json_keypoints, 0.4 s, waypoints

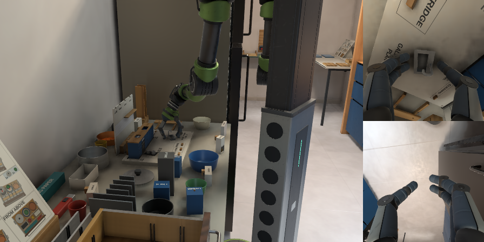R 172 -619 150, 0 0 -100, 88 48 0, 23, tips 0 -21 146, 12 20 147, -12 20 147. L 480 6 38, -1 -2 -100, 52 86 -2, 55, tips 0 37 146, 12 -36 147, -12 -36 147. Base. Camera -543 1169 640, 60 -73 -32, -77 -63 0
{"right": {"points": [172.5, -618.7, 269.9, 153.1, -629.1, 150.0, 191.1, -608.2, 149.9], "thumb": [0.0, -20.6, 145.6], "index": [11.5, 20.0, 146.7], "middle": [-11.5, 19.8, 146.7]}, "left": {"points": [480.8, 8.5, 157.9, 499.4, 38.7, 37.3, 460.3, -25.8, 38.7], "thumb": [0.0, 36.6, 145.7], "index": [11.5, -35.8, 146.9], "middle": [-11.5, -36.0, 146.8]}, "base": [0.0, 0.0, 0.000]}

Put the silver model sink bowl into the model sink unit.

{"right": {"points": [172.4, -618.5, 269.9, 152.8, -629.0, 150.0, 191.2, -607.9, 149.9], "thumb": [0.0, -20.9, 145.6], "index": [11.5, 20.3, 146.8], "middle": [-11.5, 20.0, 146.9]}, "left": {"points": [480.8, 8.5, 157.7, 496.8, 34.0, 37.1, 463.3, -21.3, 38.4], "thumb": [0.0, 31.6, 145.7], "index": [11.5, -30.8, 146.9], "middle": [-11.5, -31.0, 146.8]}, "base": [0.0, 0.1, 0.000]}
